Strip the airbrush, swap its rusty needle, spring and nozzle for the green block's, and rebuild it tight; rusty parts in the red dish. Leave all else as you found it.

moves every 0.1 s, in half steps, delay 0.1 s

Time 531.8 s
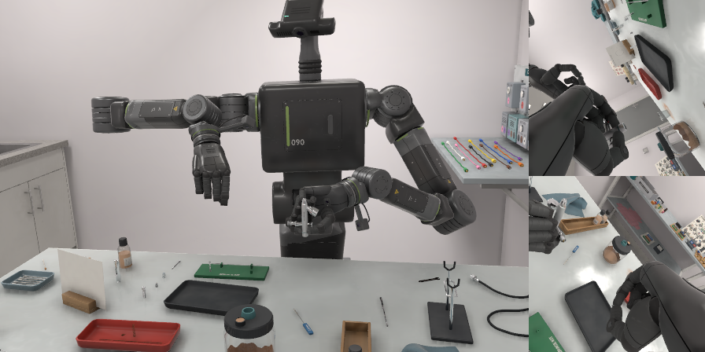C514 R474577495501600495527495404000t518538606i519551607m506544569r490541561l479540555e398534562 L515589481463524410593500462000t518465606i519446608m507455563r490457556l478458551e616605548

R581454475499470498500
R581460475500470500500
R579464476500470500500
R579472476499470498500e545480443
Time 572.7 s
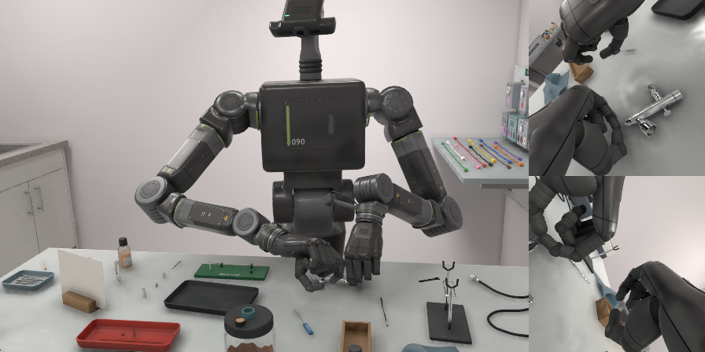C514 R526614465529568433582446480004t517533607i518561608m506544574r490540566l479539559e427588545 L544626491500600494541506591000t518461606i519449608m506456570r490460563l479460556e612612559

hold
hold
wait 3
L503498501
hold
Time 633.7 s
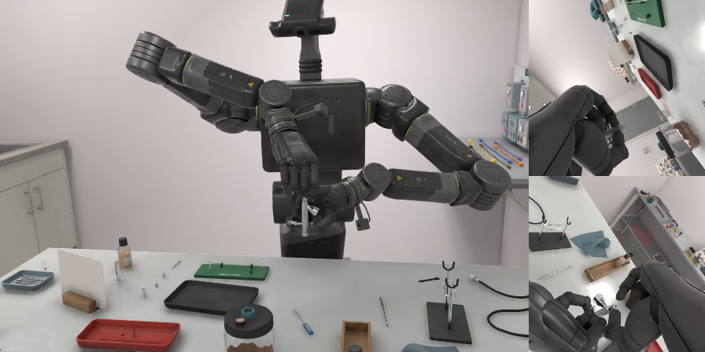C514 R516572482501600494542494409006t518532606i518562608m506543574r490540566l479539559e435500530 L515589480464524410593499462000t518465606i519445608m507455562r490457556l478458551e629584533

R504498500502428499500
R504496498499430498500e466554498
R503496501499432498500e469582485
R501498502500430500500e479610472
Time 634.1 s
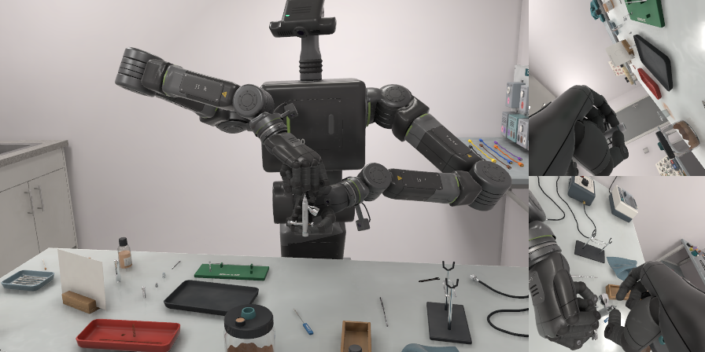C514 R517572482504600496581495441006t518532606i518562608m506543574r490540566l479539559e427507532 L515589480464524410593499462000t518465606i519445608m507455562r490457556l478458551e629584533

R501498502500422500500e499618463
R501500502500412500500
R503500503500404500500
R507498506500394500500
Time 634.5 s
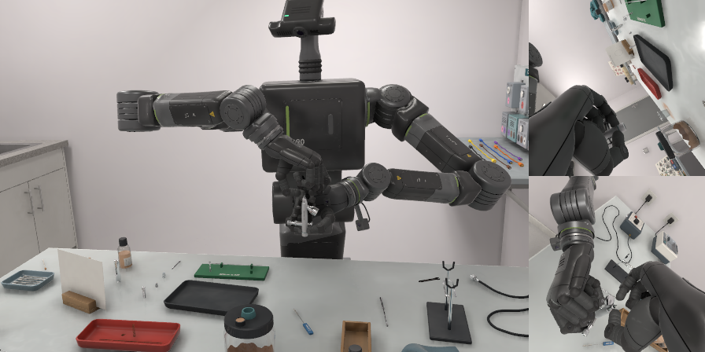C514 R516572482505600500600495494006t518532606i518562608m506543574r490540566l479539559e426529525 L514589480464524410593499462000t518465606i519445608m507455562r490457556l478458551e629584533

R507498506500392500500
R505498506500392500500
R502498505498392501500e606492457 Le500500500
R502498505499394503500
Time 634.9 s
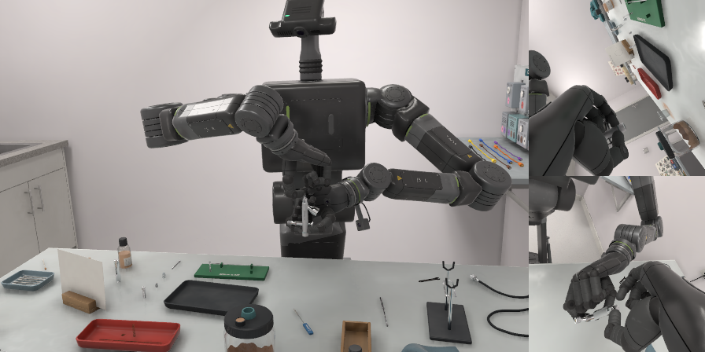C514 R517572483505600504576494565006t518532606i518562608m506543574r490540566l479539559e442536515 L515589480464524410593499462000t518465606i519445608m507455562r490457556l478458551e629584533

R501496506499404503500e604480473
R501498506499418503500e587478483
R498498505499426503500e571450497
R498498505499432503500e570424504
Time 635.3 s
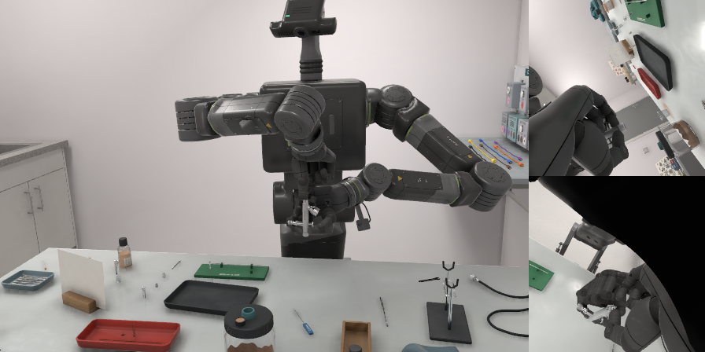C514 R518572483501600506521494598006t518532606i518562608m506543574r490540566l479539559e461533510 L515589480464524410593499462000t518465606i519445608m507455562r490457556l478458551e629584533

R497496503498442501500e563420509
R497496503498464501500e543444509
R498498501500486500500
hold
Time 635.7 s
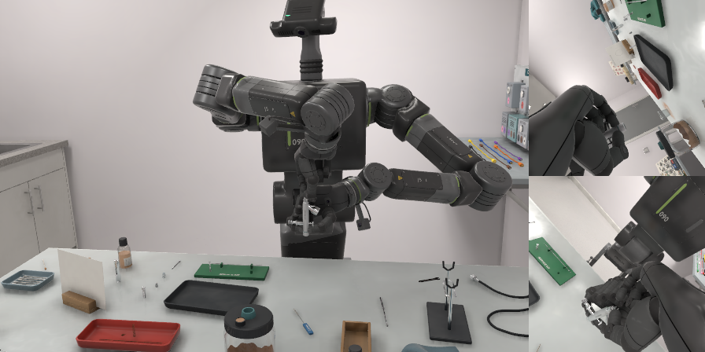C514 R518572484498600506487494599006t518532606i518562608m506543574r490540566l479539559e473519511 L515589481464524410593499462000t518465606i519445608m507455562r490457556l478458551e629584533

hold
hold
hold
Rt500502500i500498500
R499498503501500502500t500505500i500495500
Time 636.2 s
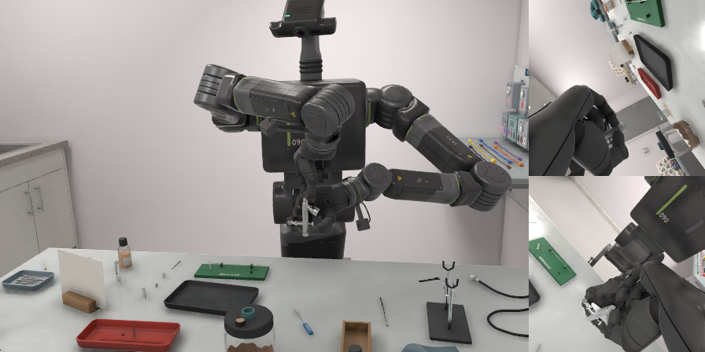C514 R517572483499600506487494599006t518532606i518562608m506543574r490540566l479539559e474519511 L515589480464524410593499462000t518465606i519445608m507455562r490457556l478458551e629584533

Re508494503
Ri501495500
R498498501i501495500
R499498503500504500500t500501500i501495500
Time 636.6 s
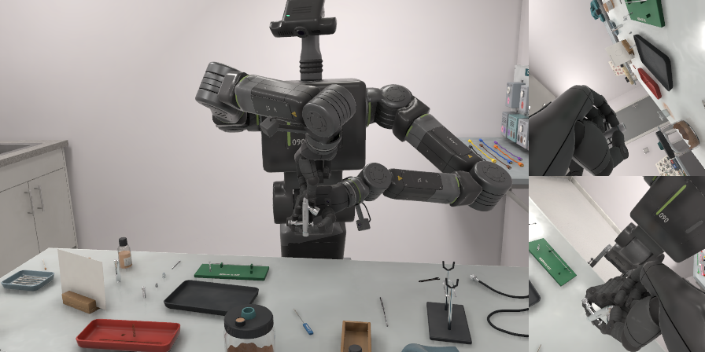C514 R517572483498600506487493599000t518537606i519556608m506543574r490540566l479539559e475518512 L515589480464524410593499462000t518465606i519445608m507455562r490457556l478458551e629584533

R499498503500506500500t500502500i500495500
R499498503500510500500t500503500
R498498501498522501500t500504500
R498498501497536499500t500500499i500499499
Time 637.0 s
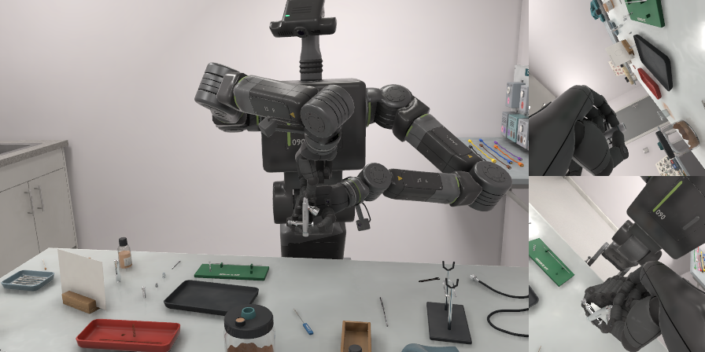C514 R518572483498600507493493600000t517538607i519552609m506543574r490540566l479539559e475518511 L515589480464524410593499462000t518465606i519445608m507455562r490457556l478458551e629584533

R498498501499550498500t501502498i501496497m500500499r500500499l500500499
R496500502500564500500m500500497r500500497l500500498e436518500
R496498500500572500500l501500497
R496498500497572499500t500503499i500497499m500500497r500500497e420520507
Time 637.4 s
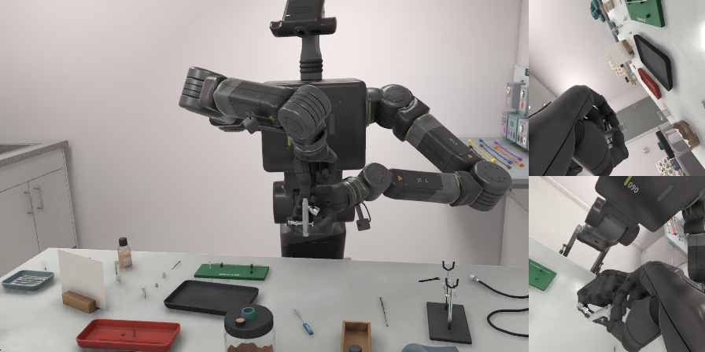C514 R518572483500600506531494595000t518538606i519551607m507544572r490540564l478539558e465519512 L515589480464524410593499462000t518465606i519445608m507455562r490457556l478458551e629584533

R498498501497572499500m500500497r500500497l501501498e416526513
R498498501500574500500m500500497r500501498e420528516
R497498499500574500500
R498498501498572501500
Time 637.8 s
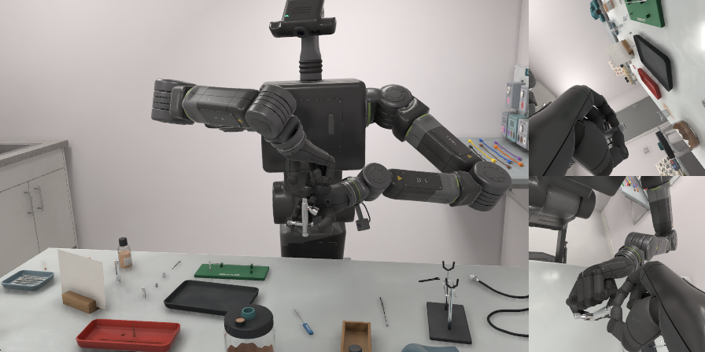C514 R518572482502600505575495566000t517538607i519551608m507544568r490541561l479540555e449524514 L515589480464524410593499462000t518465606i519445608m507455562r490457556l478458551e629584533

R498498501497572499500m500500499r500501499l500500499e436480533
R498498501499572498500
R496498502499572498500
R496498502498572501500e459456540
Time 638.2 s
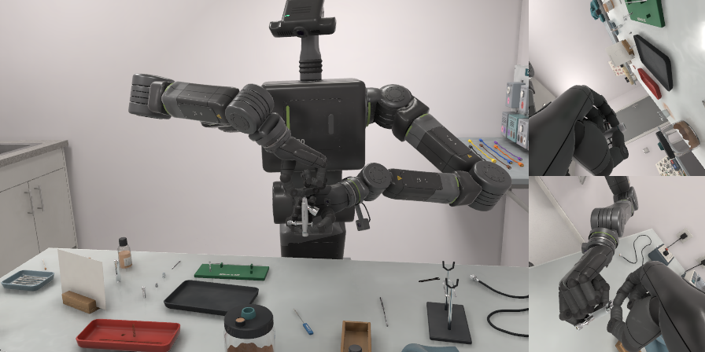C514 R517572482504600502598495521000t517538607i519551608m507544567r490541560l479540554e435521521 L515589481464524410593499462000t518465606i519445608m507455562r490457556l478458551e629584533

R498498501498574501500
R498498501498572501500
R499498503499572498500e509410540
R501498502500572500500
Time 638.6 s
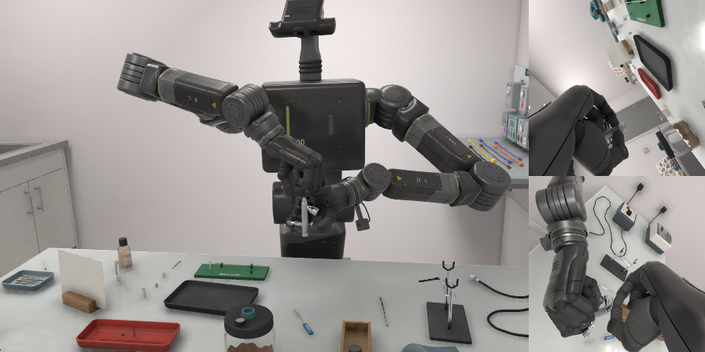C514 R516572481504600499595496469000t517538607i519551608m507544567r490542560l479540554e429510529 L515589480464524410593499462000t518465606i519445608m507455562r490457556l478458551e629584533

R502498504498570501500
R502498504498568501500
R497498503500558500500e618390548
R497498503500546500500e578440529
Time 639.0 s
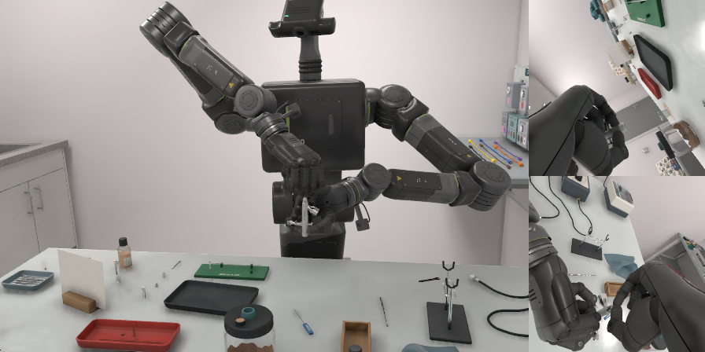C514 R516572482502600496570496429000t517538607i519551608m507544567r490542560l479540554e443484538 L515589480464524410593499462000t518465606i519445608m507455562r490457556l478458551e629584533

R498500501500538500500e537478510
R496498500500536500500e515494500
R496500500500544500500e498510490
R499498503497558499500e490522478
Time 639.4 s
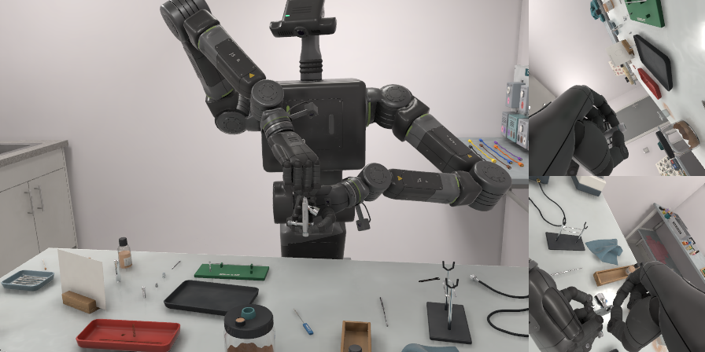C514 R516572482501600496548496412000t517538607i519551608m507544567r490542560l479540554e454476542 L515589480464524410593499462000t518465606i519445608m507455562r490457556l478458551e629584533

R500498504497570499500e499528468
R500496504497572499500e512530462
R500498504498572501500e529526461
R500500504500574500500e539530459
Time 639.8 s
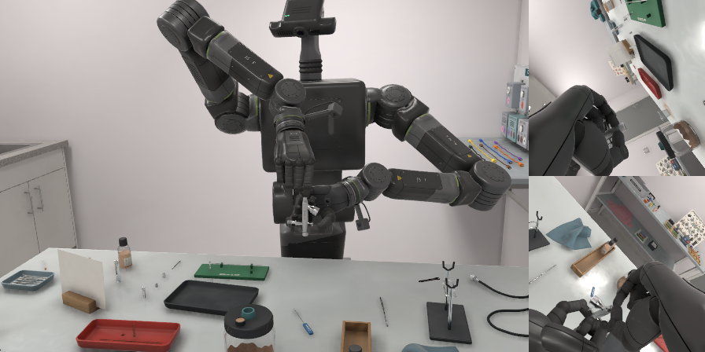C514 R515572482499600494502494400000t517538607i519551608m507544567r490542560l479540554e454481537 L515589481464524410593499462000t518465606i519445608m507455562r490457556l478458551e629584533

R500500504500568500500e533536457
R500500504501556502500e522540460 Lt502480489i505520483
R499498503501538502500e515534469
hold
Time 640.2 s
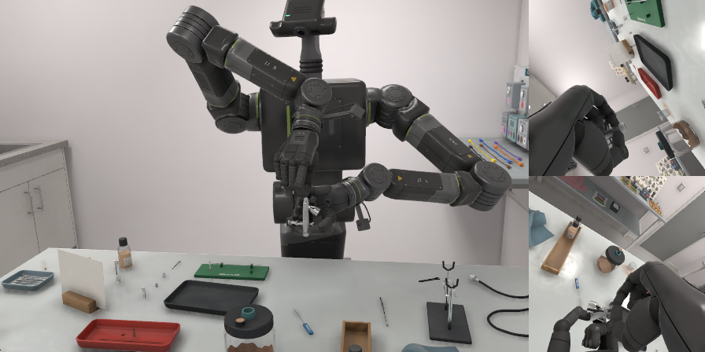C514 R516572482497600495458494409000t517538607i519551608m507544567r490542560l479540554e459488528 L515589480464524410593499462000t518465606i519445608m507455562r490457556l478458551e629584533

R497498503
hold
hold
Rt501502499i500498499e494508496
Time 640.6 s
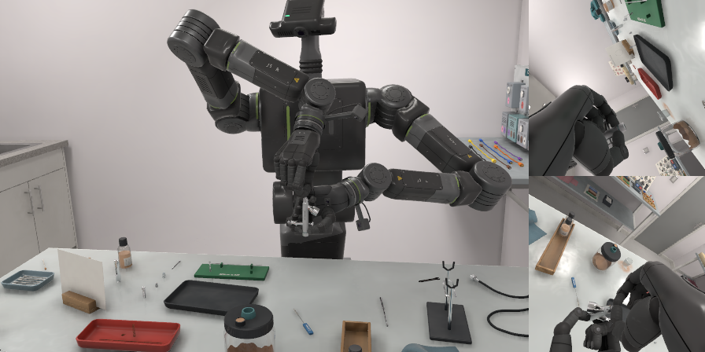C514 R515572483496600496455494411000t517538607i519551608m507544567r490542560l479540554e460490527 L515589481464524410593499462000t518465606i519445608m507455562r490457556l478458551e629584533

R499498503499494498500t500501500i500499500e483516492
R499498503499482498500t500499500i500501500e466520493
R498498501500466500500t500498500
R498500501500444500500t500497500i500503500
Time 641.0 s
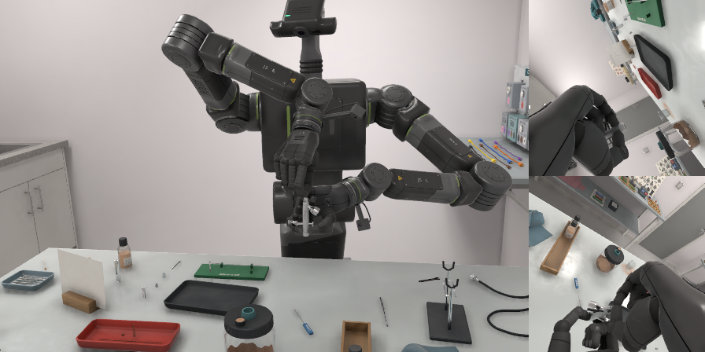C514 R516572482497600495463494407000t517538607i519551608m507544567r490542560l479540554e457493526 L515589480463524410593499462000t518465606i519445608m507455562r490457556l478458551e629584533

R498498501500422500500t500497500
R498498501502406499500t500495500i499508500m500500502r500500502l500500502e401530524
R500498500501400497500t500495501i498508500m500500504l500499502
R500496500499406498500t500498500i499507500m500500505l500499503
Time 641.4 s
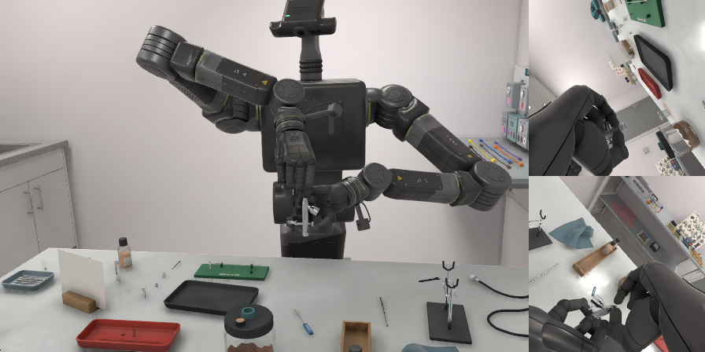C514 R516572482500600495519496402002t517533607i519557608m507544568r490541561l479540555e441497528 L515589481463524410593499462000t518465606i519445608m507455562r490457556l478458551e629584533

R502498499499416498500m500499503r500500502l500499503e445532518
R504496498501422497500m500500502l500500502
R504496500499428498500m499500502r499500502l500500502
R503498501500430500500e469578485
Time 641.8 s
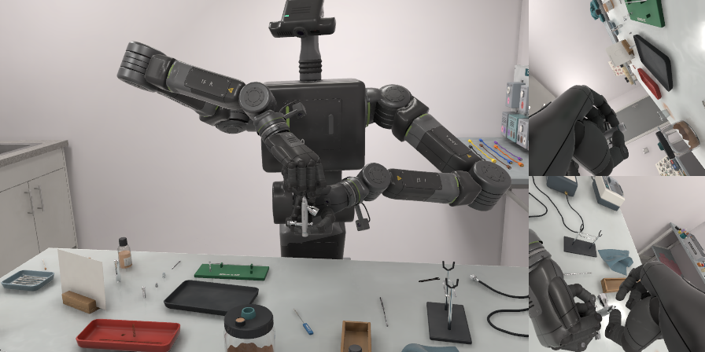C514 R516572482503600497571495430005t517532607i518562608m507543573r490541564l478539558e429505532 L515589480464524410593499462000t518465606i519445608m507455562r490457556l478458551e629584533

R503498501500428500500r500499502e477606473
R501500502500420500500e495626463
R501498502500414500500e516606462
R502500504500406500500
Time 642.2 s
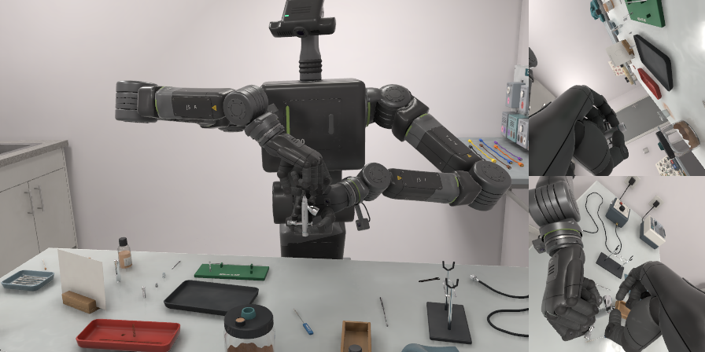C514 R517572482504600499597495475005t517532607i518562608m506543574r490541566l478539559e424524527 L515589480464524410593499462000t518465606i519445608m507455562r490457556l478458551e629584533

R506498504500396500500
R507498506500392500500
R507498506500392500500e595512453
R504498505500392500500e604490458
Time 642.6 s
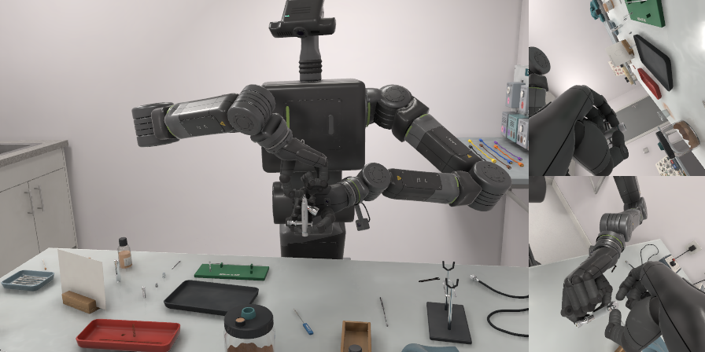C514 R517572482504600503589495546005t517532607i518562608m506543574r490540566l478539559e436536518 L515589480464524410593499462000t518465606i519445608m507455562r490457556l478458551e629584533

R502498505500392500500
R501498506501402502500e605484475
R501498506499416503500e590474482
R498496505499424503500e575450495
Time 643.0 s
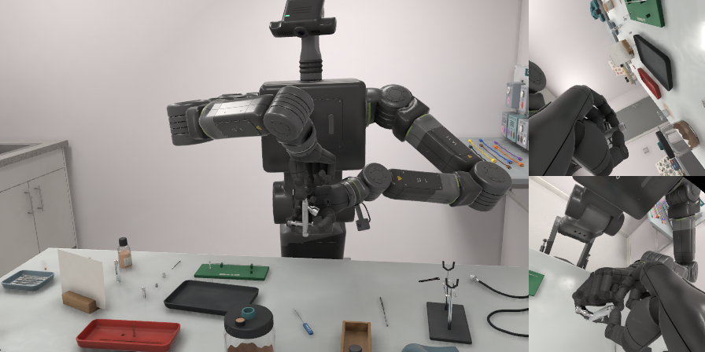C514 R518572483502600507536493593005t517532607i518562608m506543574r490540566l478539559e457535511 L515589480464524410593499462000t518465606i519445608m507455562r490457556l478458551e629584533

R498498505498432501500e569426502
R497500503498438501500e568416511
R496494502498458501500e551434512
R496498502498480501500
